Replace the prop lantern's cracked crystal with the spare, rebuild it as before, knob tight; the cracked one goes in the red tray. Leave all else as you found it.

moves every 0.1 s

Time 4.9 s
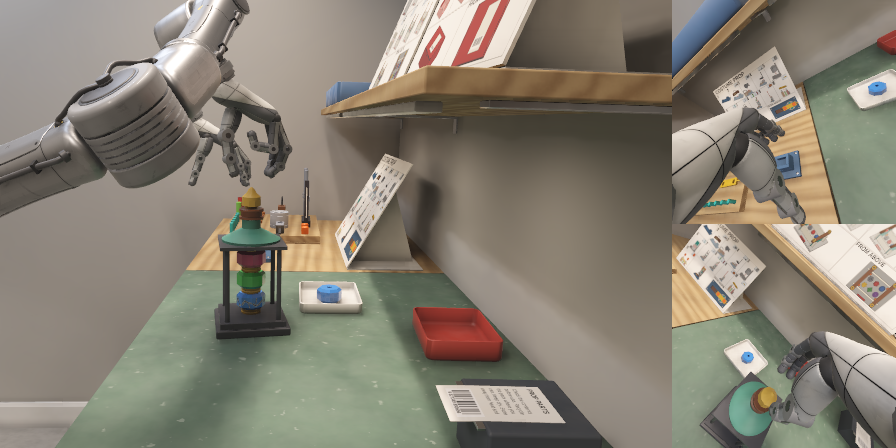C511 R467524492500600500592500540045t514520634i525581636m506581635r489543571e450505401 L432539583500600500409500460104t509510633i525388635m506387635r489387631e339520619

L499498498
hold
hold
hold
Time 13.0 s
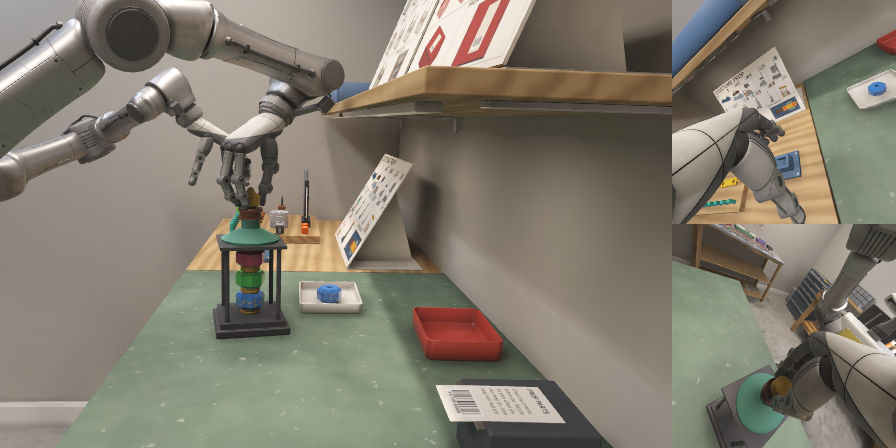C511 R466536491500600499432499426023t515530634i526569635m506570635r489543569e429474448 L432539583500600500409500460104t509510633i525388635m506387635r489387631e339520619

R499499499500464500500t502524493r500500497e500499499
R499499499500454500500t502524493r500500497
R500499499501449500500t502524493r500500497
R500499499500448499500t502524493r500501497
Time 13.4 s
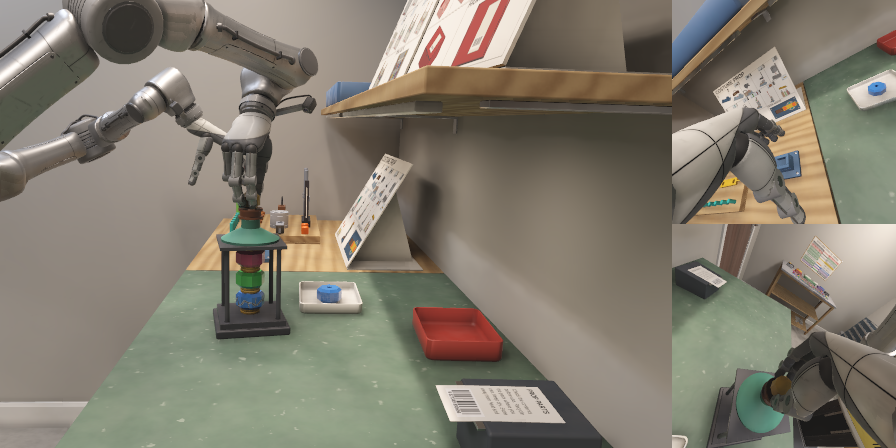C511 R466536491499600500489500401023t515530634i526569635m507570635r489543565e426470445 L432539583500600500409500460104t509510633i525388635m506387635r489387631e339520619

R500499499500448499500t502523492r500501497
R500499500500448500500t502523492r500501497
R500499500500449500500t502523492r500501498e492488468
R500499500500448499500t502523492
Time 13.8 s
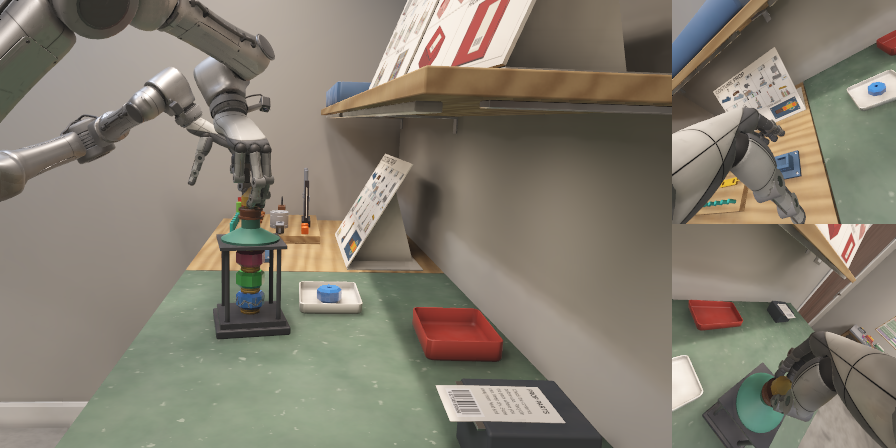C511 R467536492500600499562500421023t515530634i526569635m507570635r489545561e422463433 L432539582500600500408500460104t509510633i525388635m506387635r489387631e339520619

R499499500501449499500t501524493r500502499
R499499500501449500500t501523493
R499499500501449500500t501523493e506510448
R498499500501449500500t501523493
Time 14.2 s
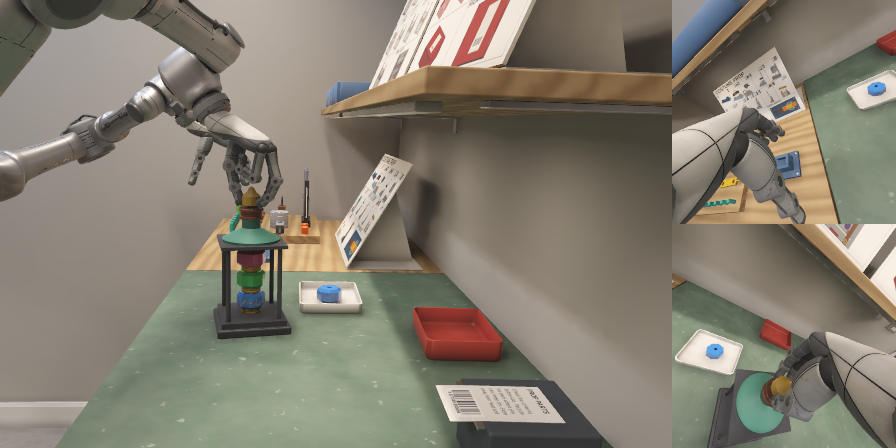C511 R467536492500600499599499487023t515530634i526568635m507570635r489547560e424464412 L432539582500600500408500460104t509510633i525388635m506387635r489387631e339520619

R497499499501449500500t501524493
R497499499501449501500t501523493e515531450
R498499498501449501500t501523493
R498499498501451501500t501523492
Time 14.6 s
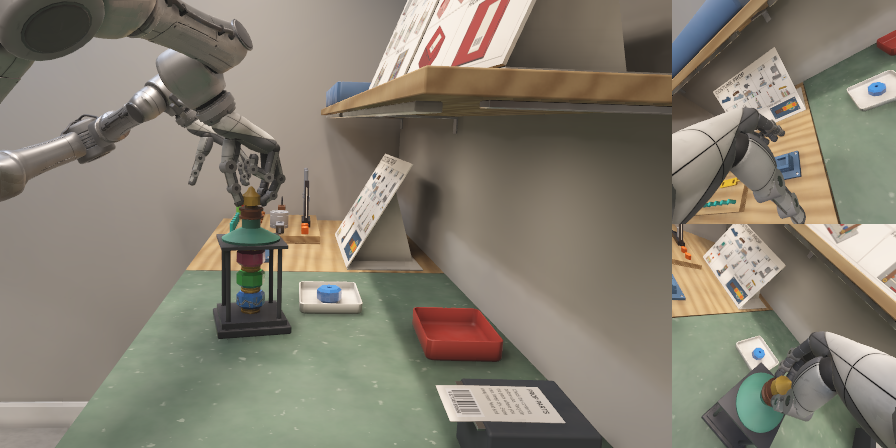C511 R466536492501600499580500560023t515530634i526569636m507570635r489547560e430476392 L432539582500600500409500460104t509510633i525388635m506387635r489387631e339520619

R498498498501460500500t501523493
R499498499501472501500t500517495i498490497m500491496e512524488
R499499499501485501500t500506499i499497499m500497499
R499499499501494502500t500499500i500501500m500501500
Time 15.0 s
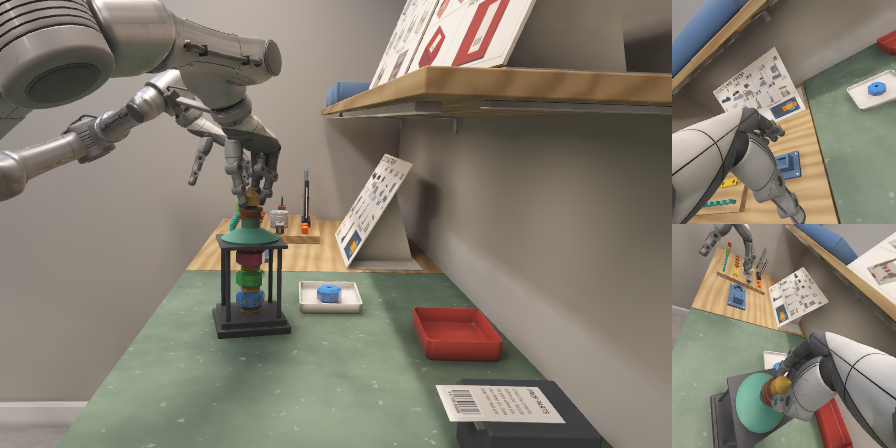C511 R466536492502600500547499588024t515530634i526569636m507570635r489547560e435487385 L432539582500600500409500460104t509510633i525388635m506387635r489387631e339520619

hold
R499499499500502501500m500501500
R499499499500511500500t500499500i500501500
R499499500500522500500t500497500i500503500m500503500
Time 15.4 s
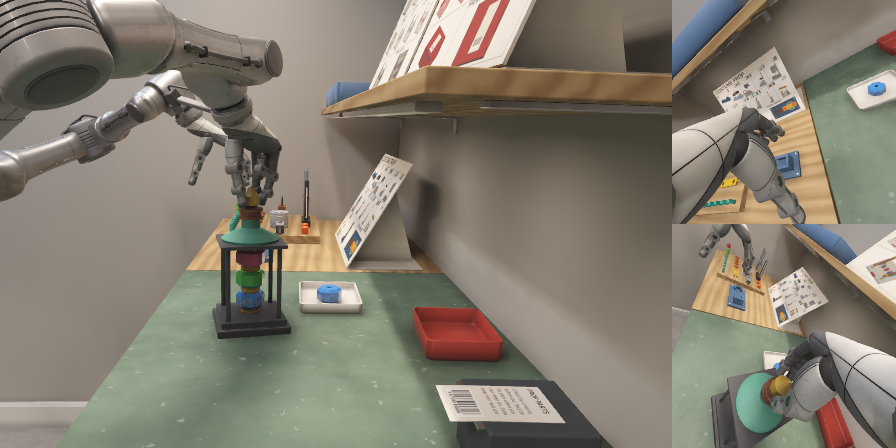C511 R466536492500600501551499586027t515528634i526571636m507573636r489547560e434486385 L432539582500600500408500460104t509510633i525388635m506387635r489387631e339520619

R499499500500535500500t499494499i499508499m500506499r500499503
R499499500499546500500i499508499m500506499r500499506
R499499501499551500500t500497500i500504500m500503500r500499506
R500499501499553500500r500499506e487466551
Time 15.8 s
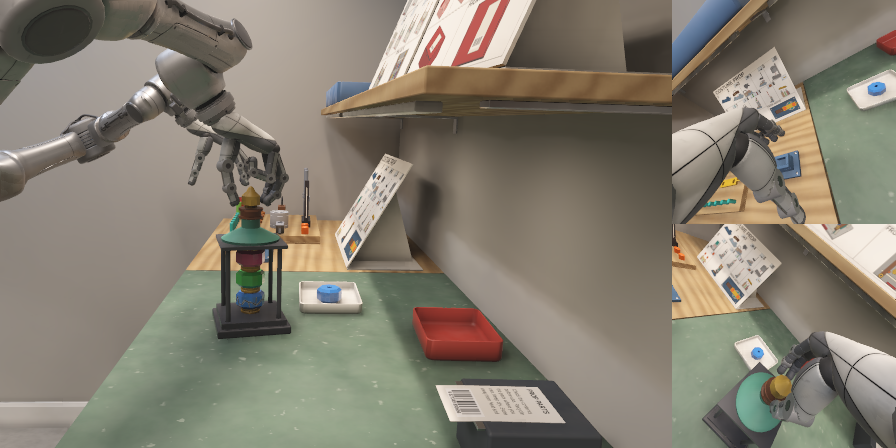C511 R466536492499600501592500540040t514523634i525579635m507579635r489545565e429473396 L432539582500600500409500460104t509510633i525388635m506387635r489387631e339520619

R500499500499552499500r500498505
R500499499499552499500t500501500r500498504
R500500498498553500500e493485560
R500500498498552500500
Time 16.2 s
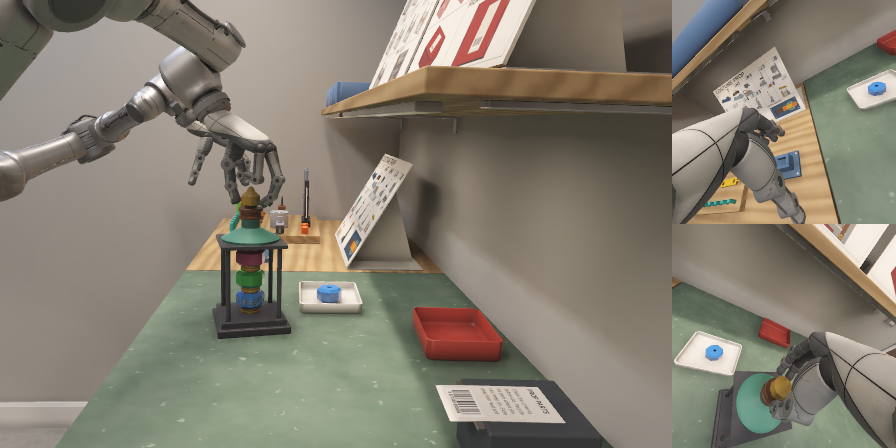C511 R466536492499600501593501464039t514523634i526578636m507578635r489543571e424464418 L432539582500600500409500460104t509510633i525388635m506387635r489387631e339520619

R499499499498552500500
R499500499499552500500
R499500498499552500500e506512544
R499500498499552501500
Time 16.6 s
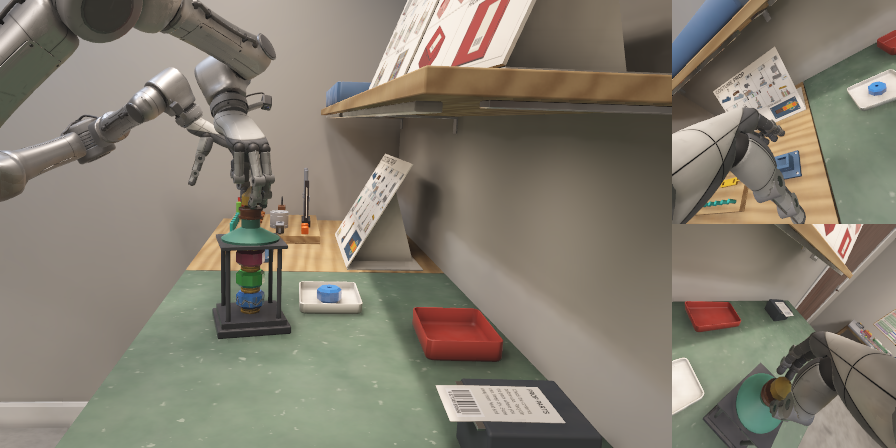C511 R467536492500600501542500409039t514523634i526578636m507578635r489543571e424465437 L432539583500600500409500460104t509510633i525388635m506387635r489387631e339520619

R498500498499552501500
R498501498499552501500e516523523
R498500498500552501500e511517519
R498500498500550501500e504510517
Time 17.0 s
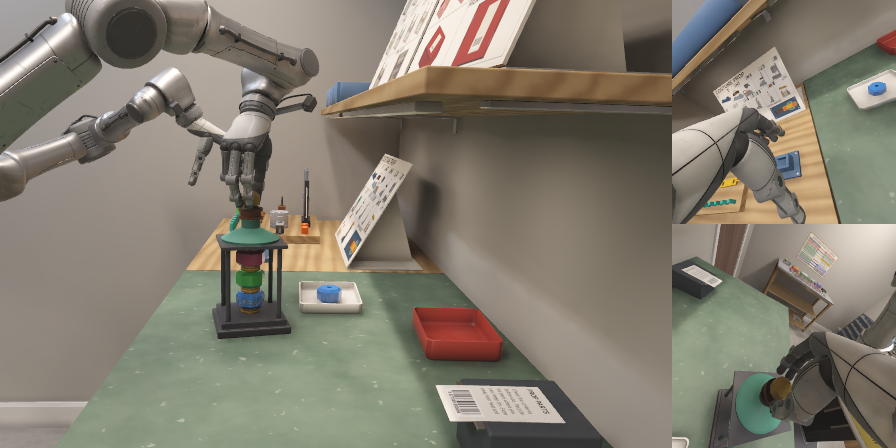C511 R466536492500600500466500406039t514523634i526578636m507578635r489543571e428472446 L432539582500600500409500460104t509510633i525388635m506387635r489387631e339520619

R498500498500541501500e502507512
R498499499500529500500t500501500i500497500m500498500
R499499499500516500500t501504500i500494500m500495500
Rm500495500
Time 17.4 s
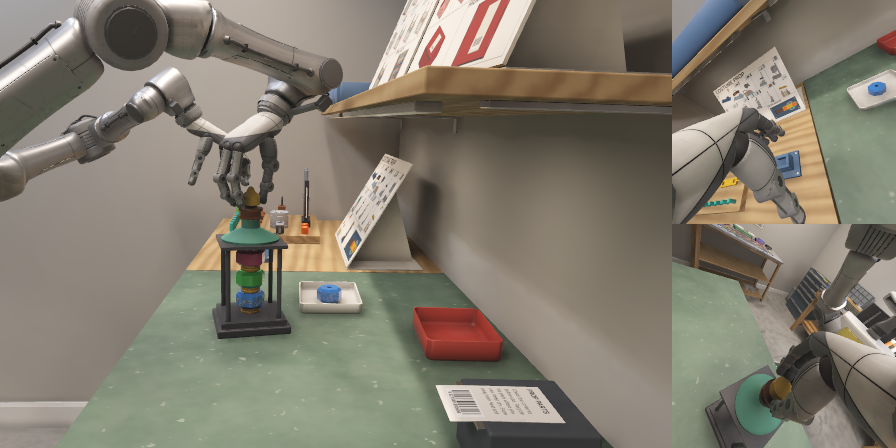C511 R466536492500600499428499430035t514524634i526576636m507576636r489543571e429474448 L432539582500600500409500460104t509510633i525388635m506387635r489387631e339520619

R499500498501501501500t501504500i500494500m500495500
Rt500499500i500494500m500495500
Ri500494500m500495500
Ri500494500m500494500
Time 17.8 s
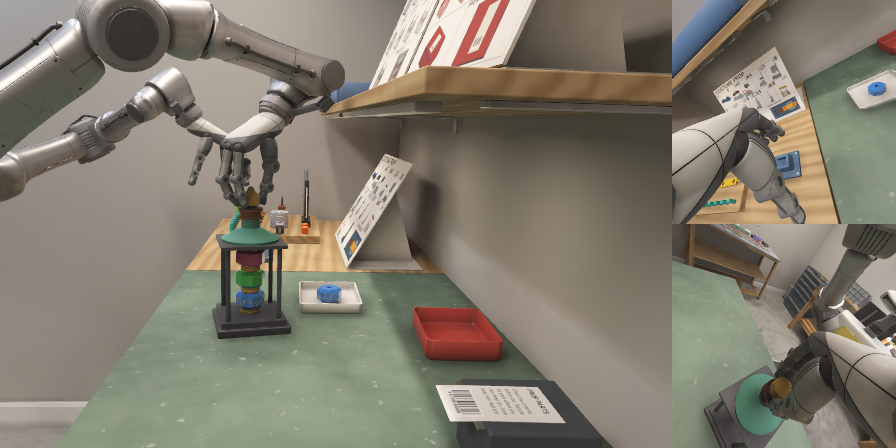C511 R466536492499600500428499431028t514525634i526568636m507570636r489543571e429474448 L432539582500600500409500460104t509510633i525388635m506387635r489387631e339520619

Ri500494500m500499500
Rt500506499i499497499m500498499
R500499499500495500500t501515497i498494497m500494497r500501498
R500500499500484500500t502522495i498491496m499490496r500500497
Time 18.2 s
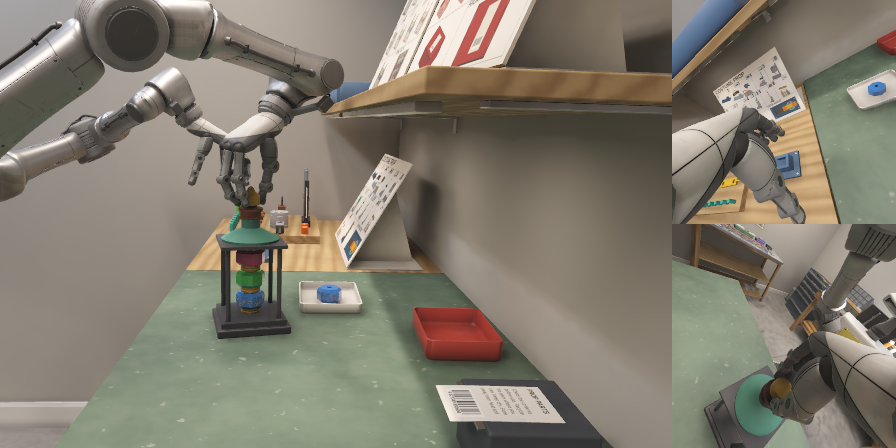C511 R466536491499600500432499427025t515527634i526566636m507569636r489544570e429474448 L432539582500600500409500460104t509510633i525388635m506387635r489387631e339520619

R500500499500471500500t501516496i499492497m499492496r500500497e499500502
R500499499500458499500t501516496i499491497r500500497e498497497
R500499499500451499500t501518495i498490497m500491496r500500497
R500499499500449500500t501520494i498489496m500490496r500500497
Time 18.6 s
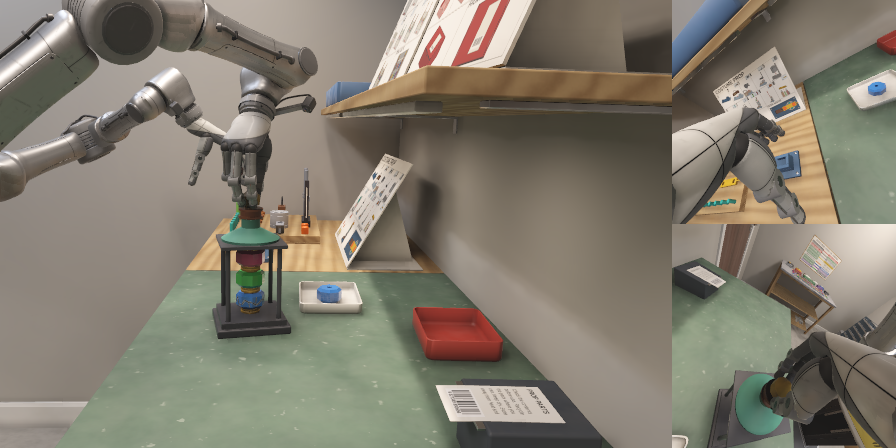C511 R466536492500600500488500401023t515528634i526566635m506568635r489544566e427471446 L432539582500600500409500460104t509510633i525388635m506387635r489387631e339520619

R500499500500448500500t501521494r500501497e487482485
R501499500500447499500t501521494i498488496m500489496r500501497
R500498500500447499500t501521494r500501497
R500498500500448500500t501521494r500501497e493490464
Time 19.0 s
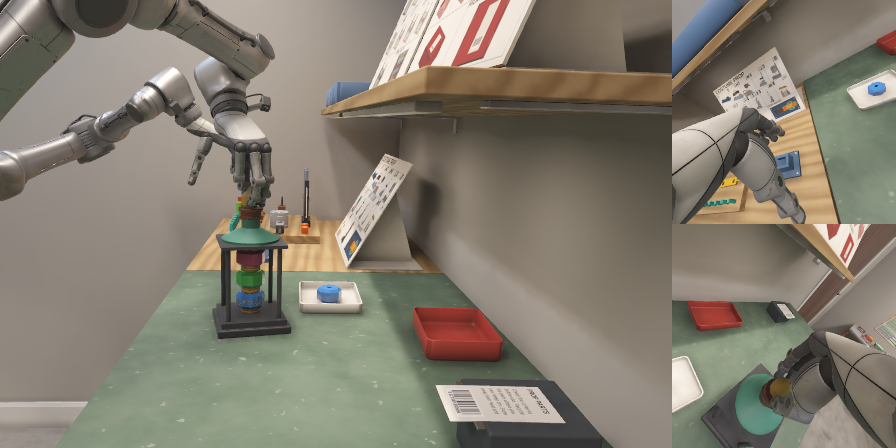C511 R467536492500600499561499421023t515528634i527566635m507568635r489545562e422464436 L432539582500600500408500460104t509510633i525388635m506387635r489387631e339520619

R500499500501448500500t501521494
R499499500501448499500t501521494r500501499
R499499500501449499500t501521494r500501499e505505450
R498499500501449500500t501521494i497489496
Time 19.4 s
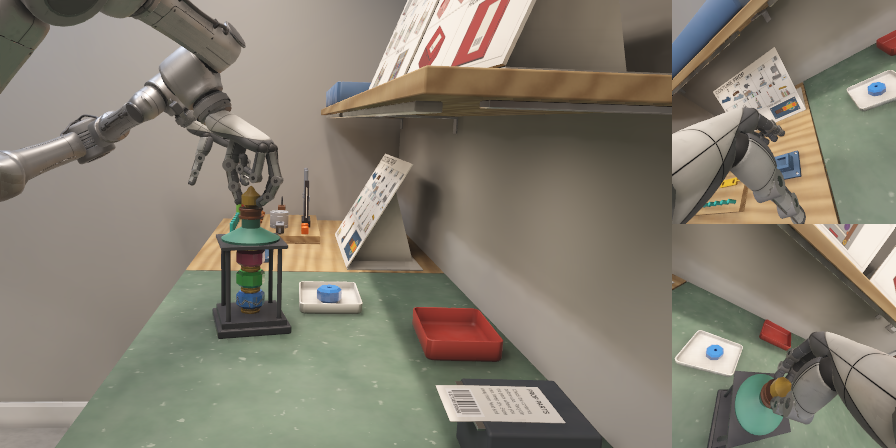C511 R467536493500600499599499486023t515528634i527566635m507568635r489546560e422463416 L432539582500600500408500460104t509510633i525388635m506387635r489387631e339520619

R498499500501449500500t501521494
R498499499501449500500t501521494e514528449
R497499499501449501500t501521494
R497499499501449501500t501521494
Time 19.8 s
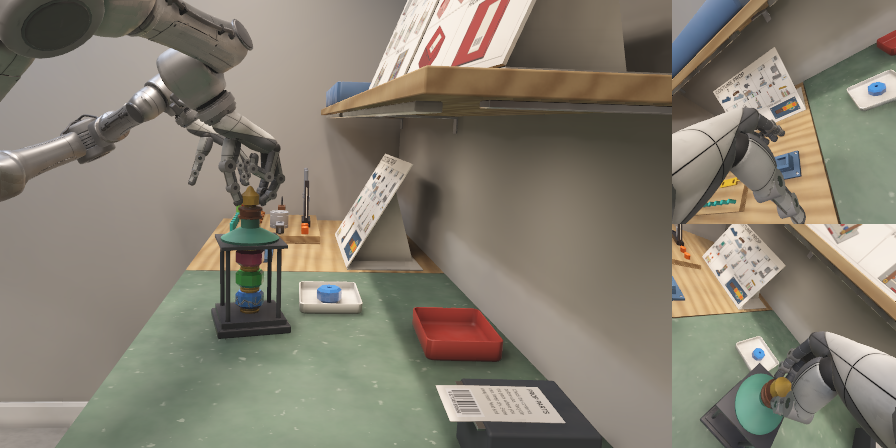C511 R466536493501600499580500559023t515528634i526566635m507568635r489546560e429473395 L432539582500600500409500460104t509510633i525388635m506387635r489387631e339520619

R499498498501455501500t501521494
R500498498502465501500t501521494e515530483
R499499498502478501500t500511498i499494498m500495498
R499498499501491501500t500501500i500500501m500500501
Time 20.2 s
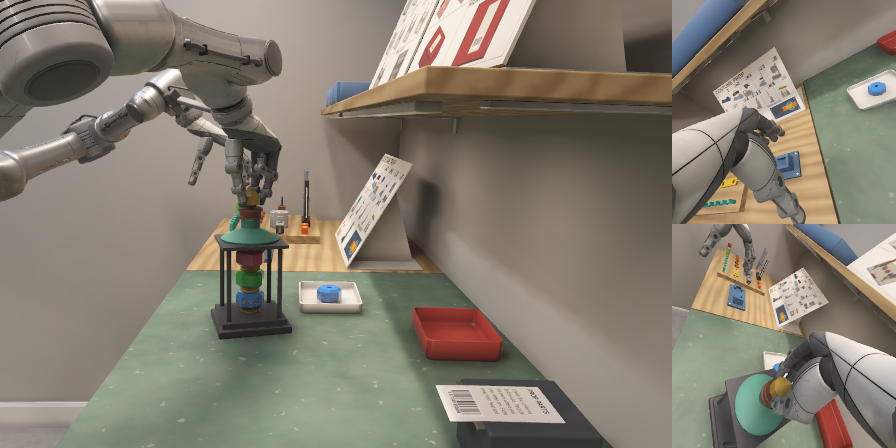C511 R466536493501600500547499588024t515527634i526567635m507569635r489546560e434486386 L432539582500600500409500460104t509510633i525388635m506387635r489387631e339520619

Rt500499500i500501500m500501500
R499499499500499501500
R499500499500505501500t500500499i500501499m500501499e502502502
R499500499500516500500t500499500
